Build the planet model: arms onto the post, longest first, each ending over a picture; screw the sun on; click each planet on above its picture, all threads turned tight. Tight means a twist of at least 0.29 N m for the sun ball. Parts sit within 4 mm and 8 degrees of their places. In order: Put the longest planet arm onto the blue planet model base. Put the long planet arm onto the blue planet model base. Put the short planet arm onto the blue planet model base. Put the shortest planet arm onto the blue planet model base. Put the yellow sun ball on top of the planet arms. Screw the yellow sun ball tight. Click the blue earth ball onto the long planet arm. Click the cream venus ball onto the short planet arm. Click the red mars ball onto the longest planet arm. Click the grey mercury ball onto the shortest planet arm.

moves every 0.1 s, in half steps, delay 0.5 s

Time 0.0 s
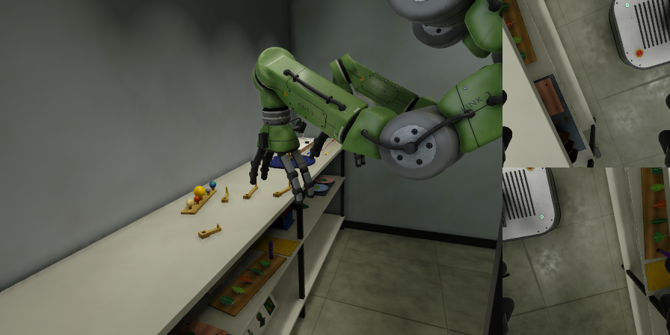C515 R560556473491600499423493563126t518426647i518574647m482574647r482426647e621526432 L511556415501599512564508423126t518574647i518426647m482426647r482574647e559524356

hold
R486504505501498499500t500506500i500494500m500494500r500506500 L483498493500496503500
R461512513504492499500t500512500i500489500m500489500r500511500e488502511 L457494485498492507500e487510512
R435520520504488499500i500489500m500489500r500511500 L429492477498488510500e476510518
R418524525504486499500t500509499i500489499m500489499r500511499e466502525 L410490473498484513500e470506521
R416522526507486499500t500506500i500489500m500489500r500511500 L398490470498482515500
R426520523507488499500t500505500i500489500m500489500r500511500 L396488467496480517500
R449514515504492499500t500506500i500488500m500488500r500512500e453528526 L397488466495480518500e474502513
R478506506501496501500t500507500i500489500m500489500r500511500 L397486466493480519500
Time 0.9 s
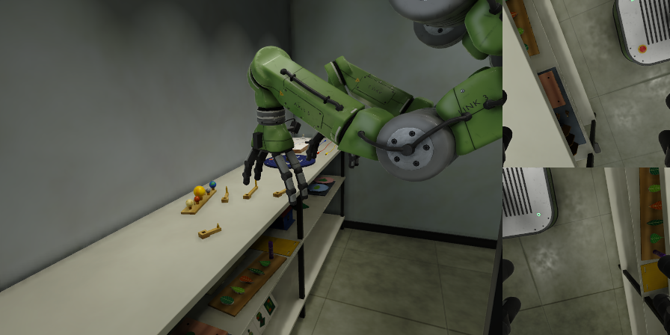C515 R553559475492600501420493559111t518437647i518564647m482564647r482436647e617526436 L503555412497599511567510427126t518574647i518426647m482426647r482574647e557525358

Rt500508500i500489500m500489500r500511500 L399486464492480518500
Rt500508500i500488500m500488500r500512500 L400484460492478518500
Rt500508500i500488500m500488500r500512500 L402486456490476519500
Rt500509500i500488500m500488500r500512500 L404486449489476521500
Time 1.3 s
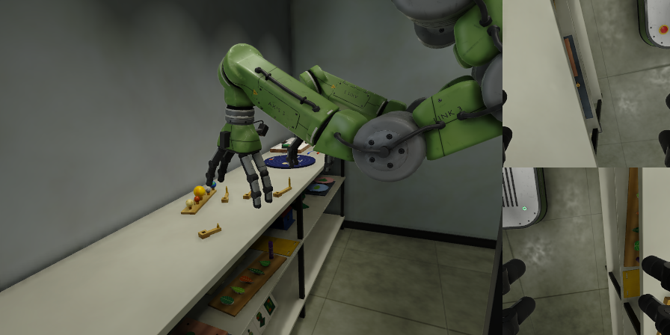C515 R539563480494600503415493553094t518443647i518553647m482553647r482447647e608526442 L484554407487599508574515435126t518574647i518426647m482426647r482574647e551525362

Rt500509500i500489500m500489500r500511500 L413486441488476519500
Rt500510500i500495500m500495500r500505500 L425484430486474520500
Rt500512500i500496500m500496500r500504500 L440484417485472519500
Rt500508500 L453482405486470518500
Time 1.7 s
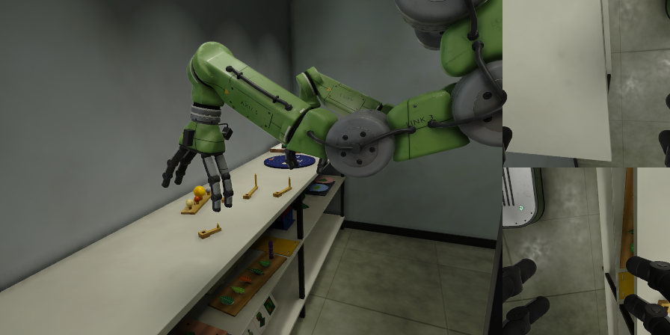C515 R538563481493600504415492552068t518454647i518537647m482537647r482463647e605529443 L460551398473596498582522447126t518574647i518426647m482426647r482574647e538524367

Rt500509498i500483496m500483496r500517496 L466482399488470516500
Rt500502500i500499500m500499500r500501500 L475482397488470513500
Rt500506499i500494498m500494498r500506498 L481484394489472512500e497496479
Rt500501501i500507501m500507501r500493501 L485484393492472509500e496494477
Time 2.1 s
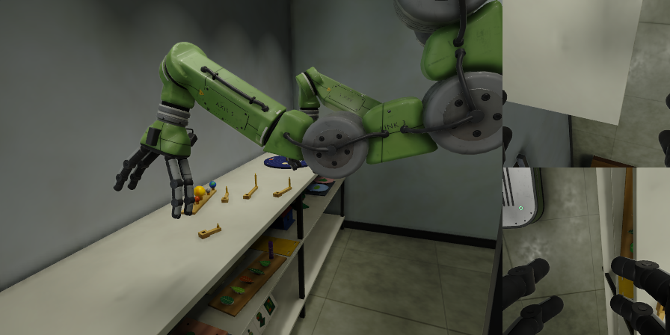C515 R537563481493600504415492552047t518466647i518529647m482529647r482471647e605529443 L444548384463592484587528460126t518574647i518426647m482426647r482574647e531524367

L489484392494472508500
Ri500505501m500505501r500495501 L494482391497474508500
L499482391498476507500
L505482391501476507500
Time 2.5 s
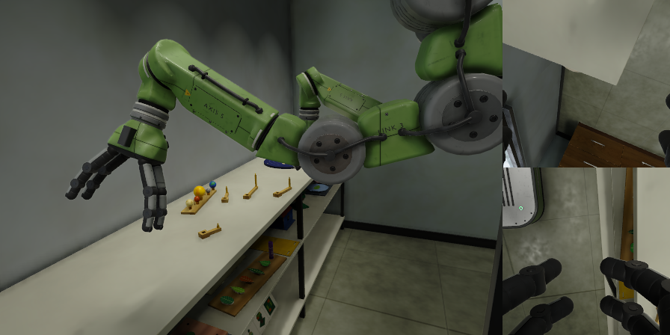C515 R538563481493600504415492552032t518472646i518521646m482521646r482479646e605529443 L438545365460587470591533474126t518574647i518426647m482426647r482574647e529525365

L511482389502476506500
L515482390505476506500
L522484392507478505500
L526484394507478505500
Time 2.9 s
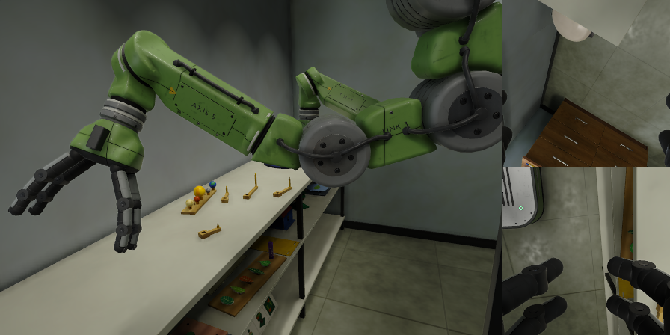C515 R537563481493600504415492552036t518474647i518526646m482526646r482474646e605529443 L435541340462584460592538492126t518574647i518426647m482426647r482574647e527525358

L535486394507480505500
L543486398507482505500
L548488401508484503500e512494462
L551486404510484505500e512490462
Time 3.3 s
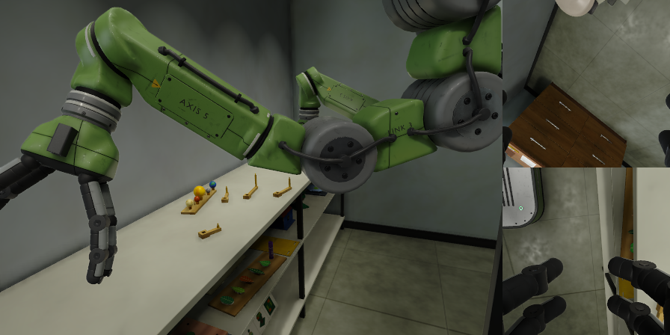C515 R537563480493600504415492552036t518474647i518526646m482526646r482474646e605529443 L438538317466584457591541509126t518574647i518426647m482426647r482574647e525524351

L549488411507484505500e511492464
L543488425505486503500e506494468
L530492449504490502500e504496478
L514494477e501498489
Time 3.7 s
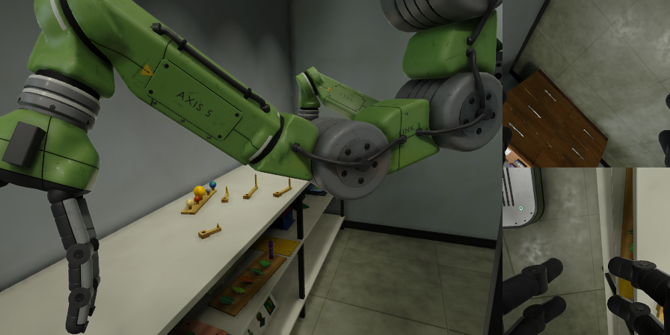C515 R537563480493600504415492552036t518474647i518526646m482526646r482474646e605528443 L445536296469585458587543523126t518574647i518426647m482426647r482574647e526523343

Le500500497
hold
L503498503
hold
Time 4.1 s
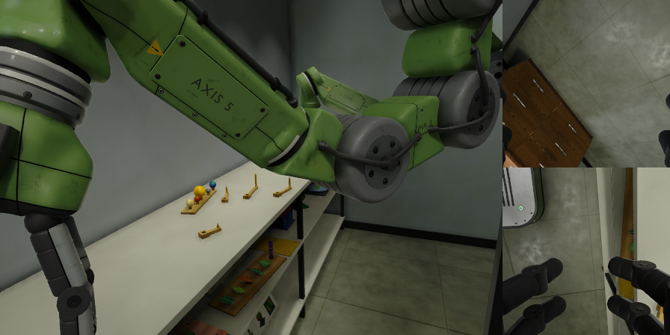C515 R537563480493600504415492552036t518474647i518526646m482526646r482474646e605528443 L453534280471587460583544534126t518574647i518426647m482426647r482574647e528522336

hold
R506498500 L506496500
hold
hold
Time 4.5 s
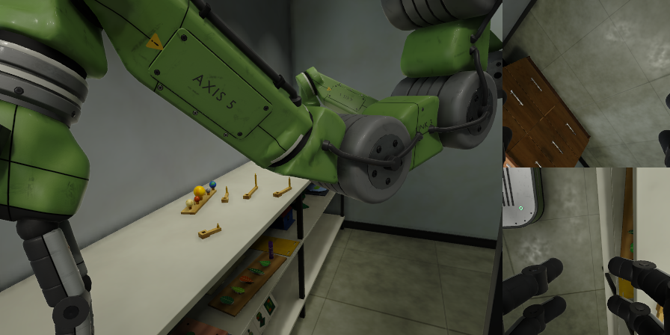C515 R537563480493600504415492552036t518474647i518526646m482526646r482474646e605528443 L453534279471587460583544534126t518574647i518426647m482426647r482574647e528522336

hold
B501499500
B506495501
B514487503
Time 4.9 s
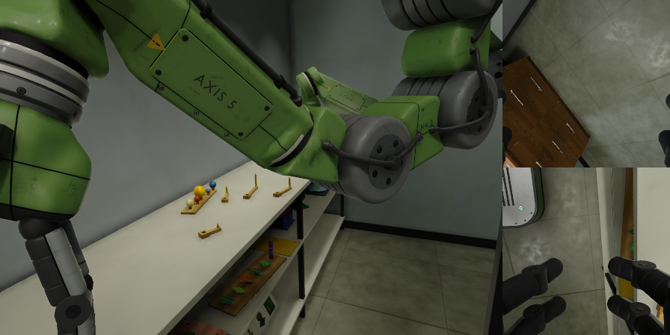C515 R538563480493600504415492552036t518474647i518526646m482526646r482474646e605528443 L454534279471587460583544534126t518574647i518426647m482426647r482574647e528522336

B524478505
B533469506
B541462507
B546458509
B549455510
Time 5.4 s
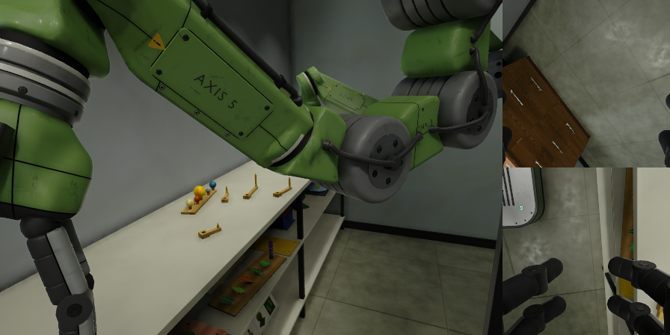C515 R537563481493600504415492552036t518474647i518526646m482526646r482474646e604528446 L454534280471587460583544534126t518574647i518426647m482426647r482574647e527522339

B550455509
B548456509
B544460508
B538465508
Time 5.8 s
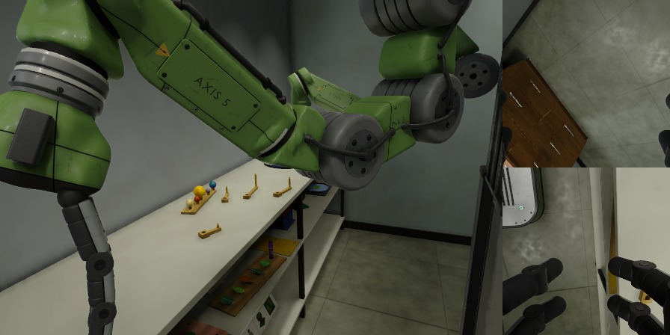C515 R532563496492600504414492550036t518474647i518526646m482526646r482474646e599528460 L451533293471587459583544535126t518574647i518426647m482426647r482574647e524522352

L506498498 B531472506
R504498496 B522480504
B512489502
hold
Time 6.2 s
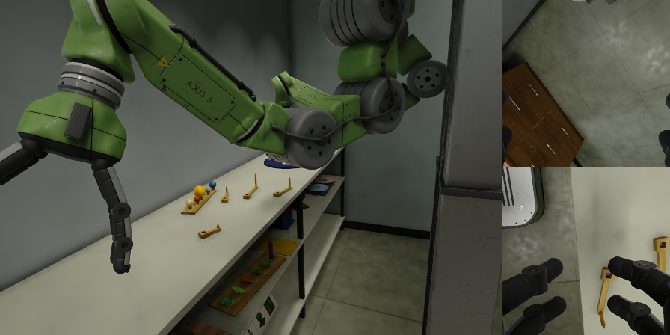C515 R519563524493600503412492548036t518474647i518526646m482526646r482474646e587528492 L444534319473587458582544538126t518574647i518426647m482426647r482574647e515522381

hold
hold
hold
hold
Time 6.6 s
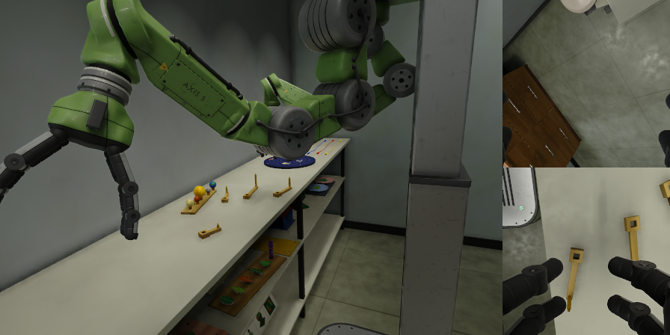C515 R512564538493600503412492546036t518474647i518526646m482526646r482474646e582528504 L441533333474587457581544539126t518574647i518426647m482426647r482574647e512522393

hold
hold
hold
hold
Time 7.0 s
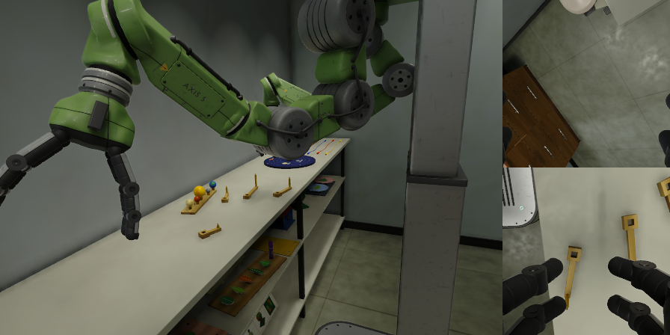C515 R513563537492600504412492546036t518474647i518526646m482526646r482474646e582528504 L442534330474587458581544539126t518574647i518426647m482426647r482574647e512522393

R477506504503496500500
R450516513504490499500
R427522520506486498500
R419524524507486499500
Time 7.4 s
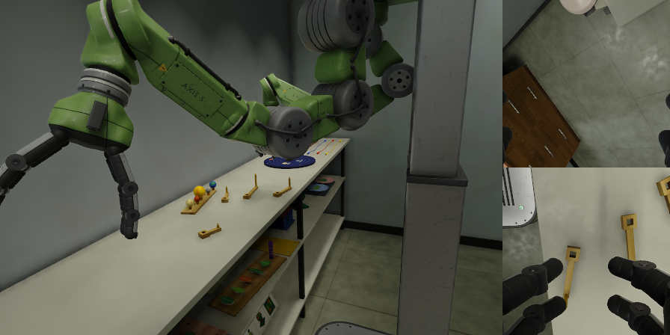C515 R512563538493600503412492546036t518474647i518526646m482526646r482474646e582528504 L441533332474587458581544539126t518574647i518426647m482426647r482574647e511522393

R422524521507488499500
R437518516506490500500
R465508509504492502500
R490502504
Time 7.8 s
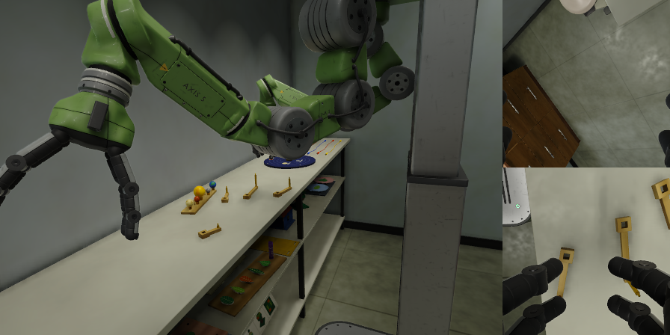C515 R505565539493600505410492542036t518474647i518526646m482526646r482474646e574529507 L441534331474587458581544539126t518574647i518426647m482426647r482574647e512522393

hold
hold
hold
R501510501e499506501 L500508503e499510501
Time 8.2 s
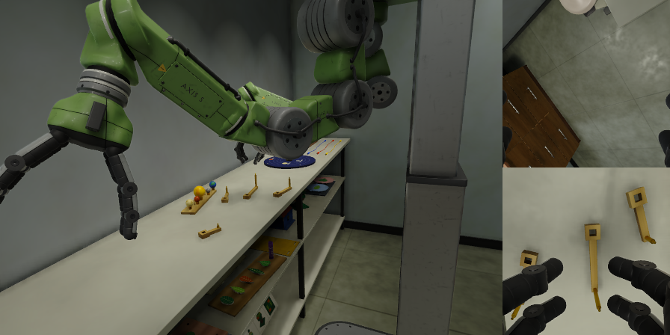C515 R491570543495600508407492535036t518474647i518526646m482526646r482474646e564530511 L441534332474587458581544539126t518574647i518426647m482426647r482574647e512522393

R501526501e499520501 L501526501e500526500
R503542500e500536500 L503542500e501540501
R503548500e500544500 L503548500e501546501
R503548500e500546500 L503546500e501546501
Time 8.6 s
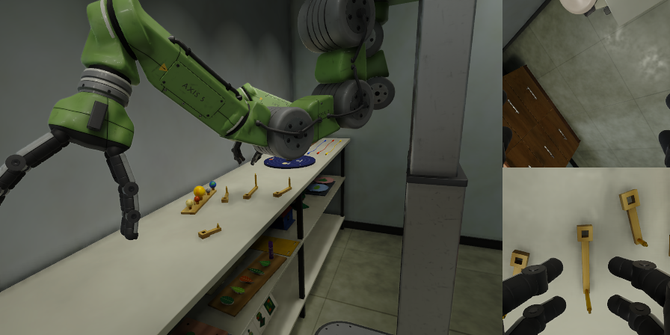C515 R490570543494599509406491533036t518474647i518526646m482526646r482474646e563530511 L441533331474587458581544539126t518574647i518426647m482426647r482574647e512522393

R504544502e499544501 L504542502e500544500
R503534503e497540503 L504532502e497540500
R501516501e496526501 L504516502e496524498
hold
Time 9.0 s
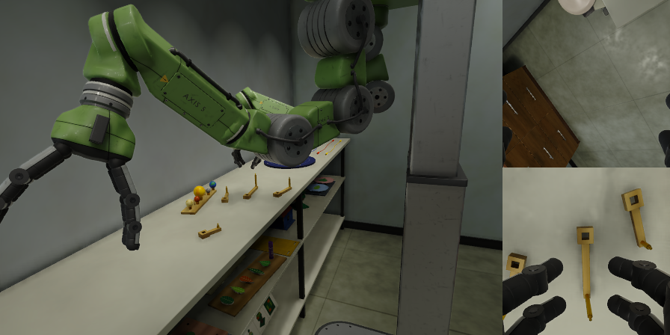C515 R490576543494599509406491533036t518474647i518526646m482526646r482474646e563537511 L441540332474587458581544539126t518574647i518426647m482426647r482574647e512529393

hold
L503498500
hold
R503504503
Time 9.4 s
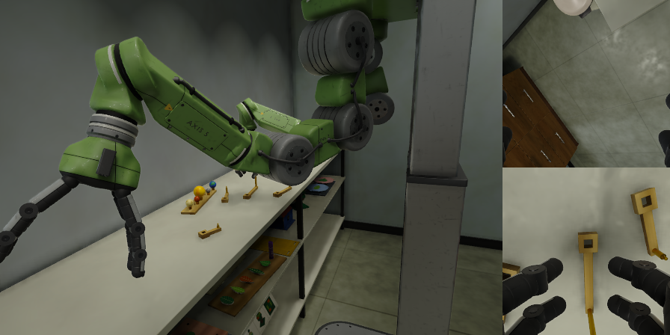C515 R490585543494599509406491533036t518474647i518526646m482526646r482474646e563545511 L441548332474587458581544539126t518574647i518426647m482426647r482574647e512537393

R500524506495500497500
R498550510492500494500
R495570512489500491500
R494576514489500494500
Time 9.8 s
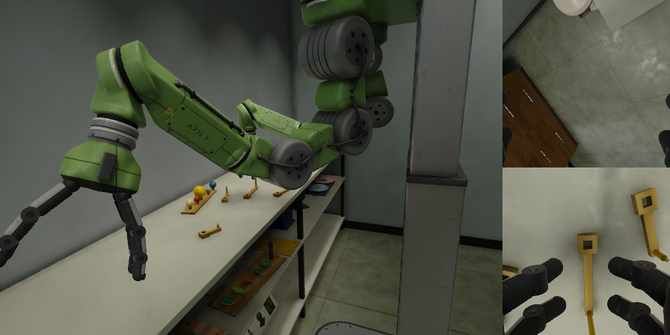C515 R490585543494599509406491533036t518474647i518526646m482526646r482474646e563544511 L441548332474587458581544539126t518574647i518426647m482426647r482574647e512537393

R497566511490500495500
R500552506
R501536501
R503528500
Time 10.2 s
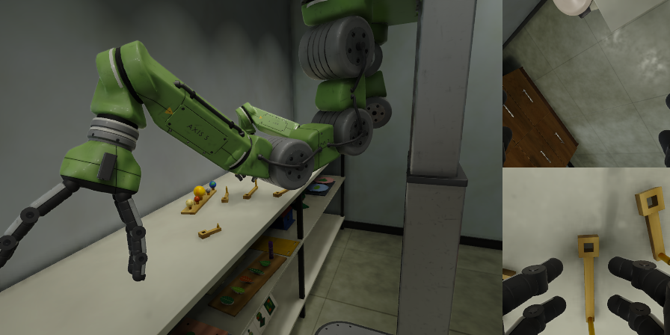C515 R489589544496600506406494534036t518474647i518526646m482526646r482474646e561546512 L441548331474587458581544539126t518574647i518426647m482426647r482574647e512537393

R503516500
hold
hold
Ri500501501m500501501
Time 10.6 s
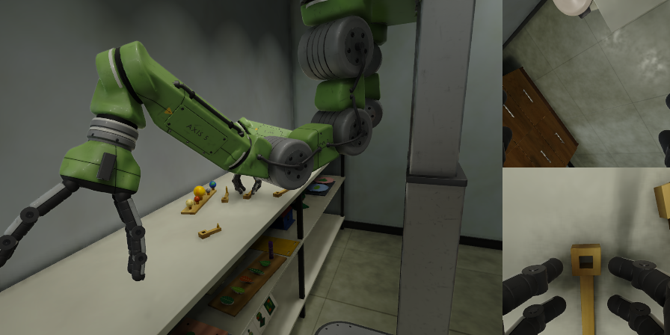C515 R488603546501600500406501534036t518474647i518526646m482526646r482474646e558549515 L441548332474587458581544539126t518574647i518426647m482426647r482574647e512537393

Rt500502500i500499501m500499501r500501501
R503504500t500508500i500493501m500493501r500507501
R504500502t500512500i500489500m500489500r500511500
Rt500507500i500489500m500489500r500512500
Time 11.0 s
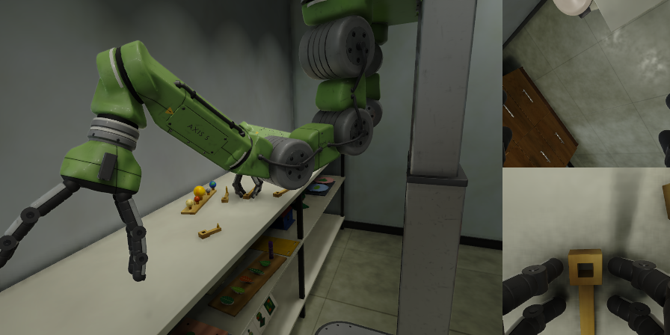C515 R488606546500600500406500534036t518474647i518526646m482526646r482474646e558550515 L441548331474587458581544539126t518574647i518426647m482426647r482574647e512537393

Rt500512495i500482493m500482493r500518493
R504502499t500523488i500466482m500469483r500531483
Rt500530483i500458474m500465477r500535477
Rt500529484i500460476m500469480r500531481
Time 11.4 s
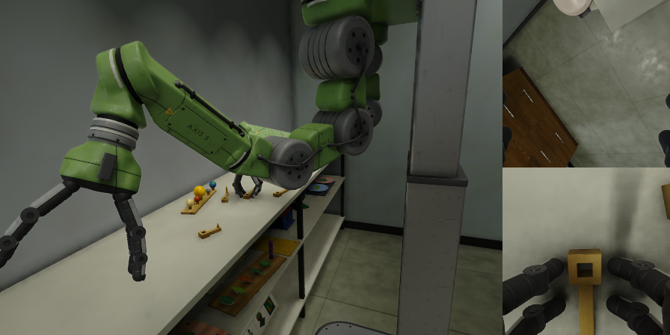C515 R488606546500600500406500534029t518478647i518523647m482523647r482475647e558550515 L441548331474587458581544539126t518574647i518426647m482426647r482574647e512537393

Rt500529483i500459474m500468479r500531480
Rt500530483i500458473m500467478r500532479
Ri500457472m500466478r500533479
Rt500531482i500455470m500465476r500534478
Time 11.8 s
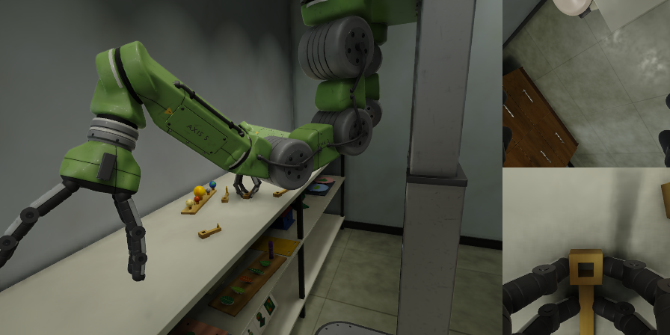C515 R488606546500600500406500534020t518482646i518519646m482512644r482488644e558550515 L441548332474587458581544539126t518574647i518426647m482426647r482574647e512537393

R503498500
R503488500
R501474501
R502454506500498500500
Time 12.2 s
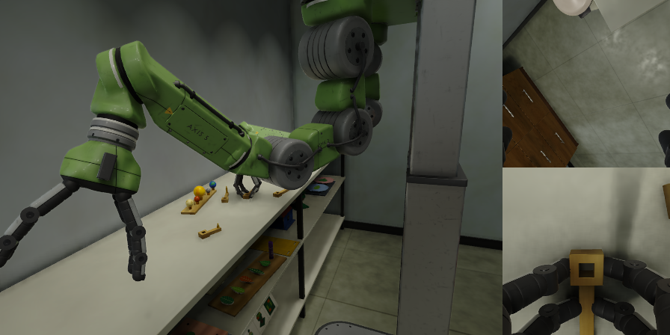C515 R488606546500600500406500534019t519483645i518518646m482511644r482489643e558550515 L441548332474587458581544539126t518574647i518426647m482426647r482574647e512537393

R505442512500494500500
R510434523500486500500
R512432535500478500500
R516434548500472500500
R518444556499468499500
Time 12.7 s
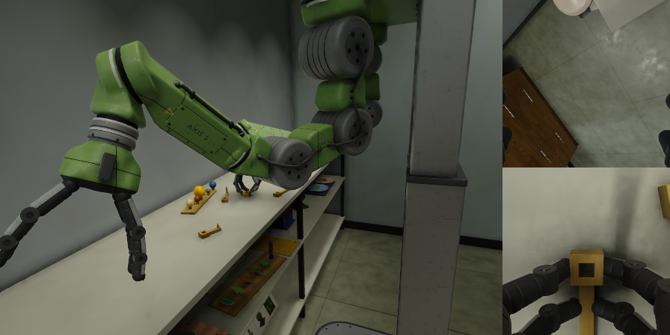C515 R488603546500600500406500534019t519483645i518518646m482511644r482489643e558549515 L441548332474587458581544539126t518574647i518426647m482426647r482574647e512537393

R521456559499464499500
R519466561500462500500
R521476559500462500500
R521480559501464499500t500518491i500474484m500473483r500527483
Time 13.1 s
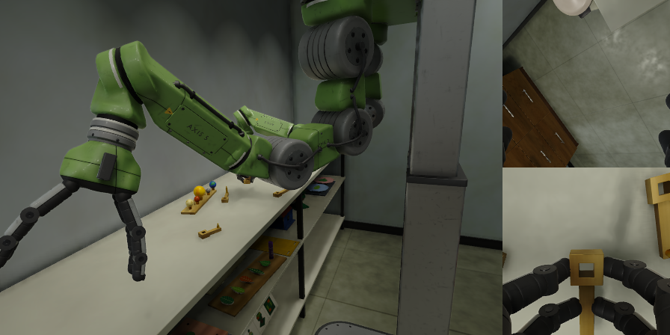C515 R490588553499600500402500520019t519483645i518518646m482511644r482489643e557542518 L441548331474587458581544539126t518574647i518426647m482426647r482574647e512537393

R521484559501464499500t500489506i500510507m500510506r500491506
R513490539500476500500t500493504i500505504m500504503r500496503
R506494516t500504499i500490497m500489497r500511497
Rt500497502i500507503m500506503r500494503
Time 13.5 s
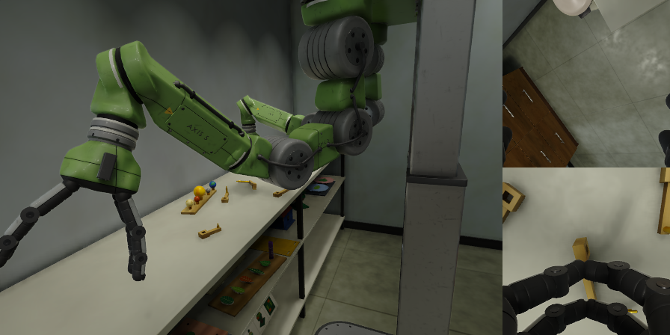C515 R493581563500600499400500497000t519494641i518504640m482504640r482495641e556537522 L441548332474587458581544539126t518574647i518426647m482426647r482574647e512537393

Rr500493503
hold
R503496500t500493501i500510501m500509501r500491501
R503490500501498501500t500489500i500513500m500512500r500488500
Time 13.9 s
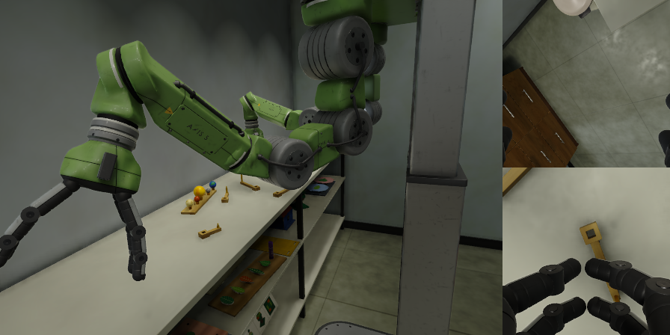C515 R496579573500600499403500477001t519489644i518506644m482507643r482493644e556533527 L441548332474587458581544539126t518574647i518426647m482426647r482574647e512537393

R502492496504492502500t500488500i500512500m500512500r500488500
R501500492505486503500t500492500i500509500m500509500
R501514486510482505500
R500526482514476506500
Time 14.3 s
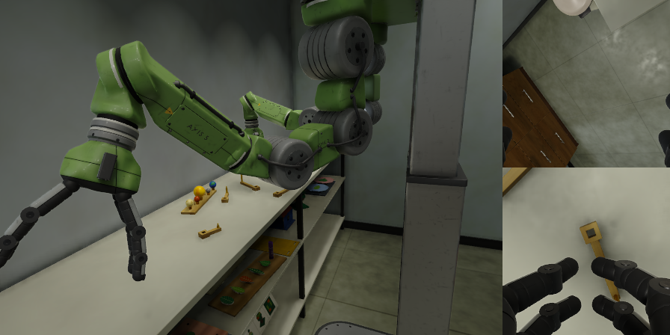C515 R496578573501600499403500477011t519486646i518513647m482513647r482487646e556533527 L441548332474587458581544539126t518574647i518426647m482426647r482574647e512537393

R500538479518472505500
R500540479518472505500
R501538480515474502500
R500532484513478502500
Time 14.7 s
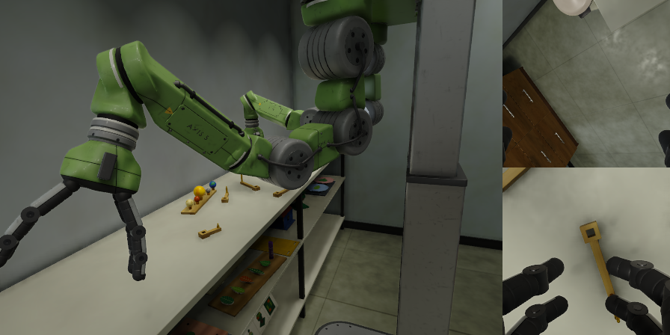C515 R496578571498600504405499469036t519474647i518526647m482526647r482474647e557534524 L441548332474587458581544539126t518574647i518426647m482426647r482574647e512537393

R499522490510484502500
R502510496
hold
hold
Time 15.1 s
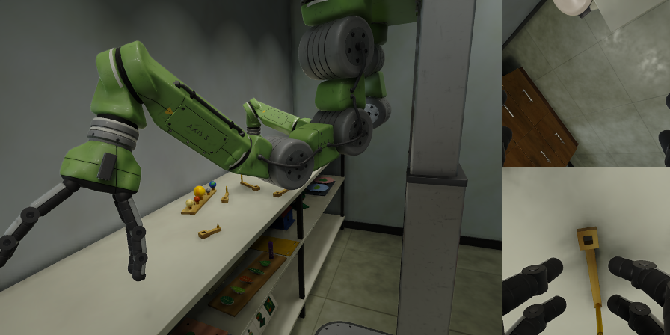C515 R495586567494599515413502451037t519474647i518526647m482526647r482474647e563542518 L441548331474587458581544539126t518574647i518426647m482426647r482574647e512537393

R503502503
R499516508490500495500
R496534514482500492500
R493544519475500490500
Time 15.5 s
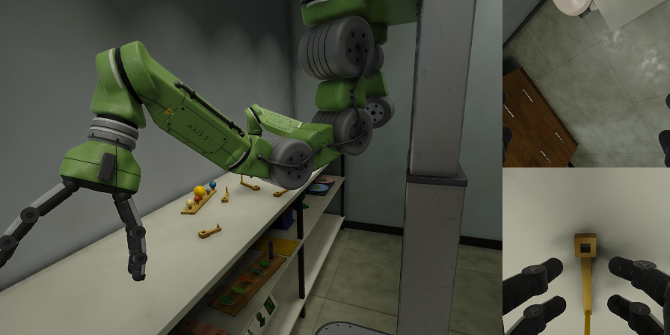C515 R495589566492598519416503445037t519474647i518526647m482526647r482474647e565544515 L441548332474587458581544539126t518574647i518426647m482426647r482574647e512537393

R495550518475500490500
R496544514483500493500
R500538506492500497500
R503530500
R504524499
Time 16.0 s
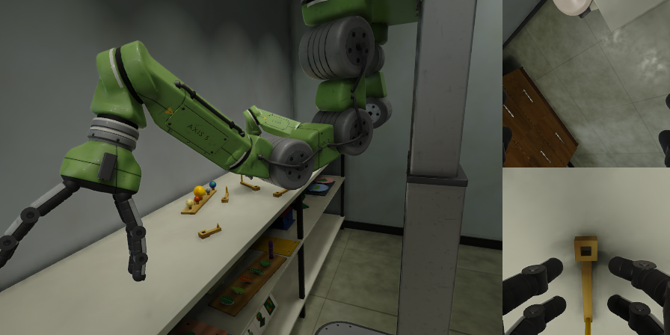C515 R495594568496599511416502445037t519474647i518526647m482526647r482474647e560543520 L441548331474587458581544539126t518574647i518426647m482426647r482574647e512537393

R503514500
hold
hold
hold
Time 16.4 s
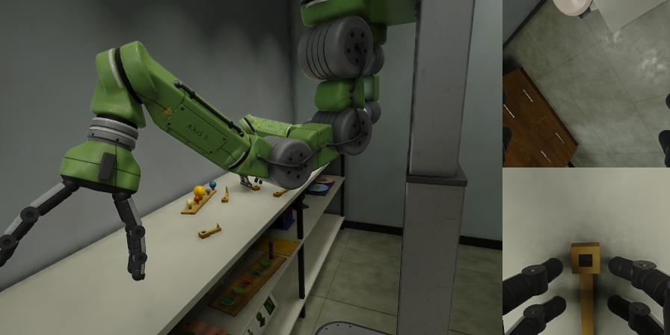C515 R493603570501600500416500445037t519474647i518526647m482526647r482474647e556543525 L441548332474587458581544539126t518574647i518426647m482426647r482574647e512537393

hold
hold
R503502500t500506500i500494500m500494500r500506500
Rt500511500i500489500m500489500r500511500
